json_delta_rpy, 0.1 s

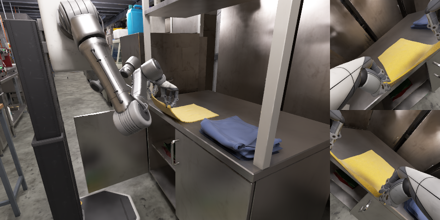R 474 -129 978, 0 1 -100, 100 10 0, 0, tips 17 41 135, 26 55 136, 7 59 136, -11 51 132. L 476 106 979, 0 0 -100, -99 12 0, 0, tips 17 -43 134, 26 -53 135, 9 -54 136, -11 -51 131. Base. Camera 19 -987 1280, 42 85 -32, 89 -45 -2

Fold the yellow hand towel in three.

{"right": {"position": {"x": -1.6, "y": 0.0, "z": 0.0}, "thumb": {"thumb_x": 0.0, "thumb_y": 1.0, "thumb_z": 0.0}}, "left": {"position": {"x": -1.2, "y": 0.0, "z": 0.2}}}
